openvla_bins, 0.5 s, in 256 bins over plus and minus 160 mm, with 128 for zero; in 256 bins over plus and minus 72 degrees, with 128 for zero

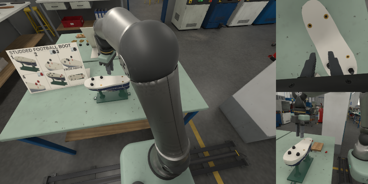R -161 -125 612, -7 61 79, -24 76 -61, 26. Camera 631, 0 -61 -79

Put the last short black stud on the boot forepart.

200 122 128 140 61 59 59
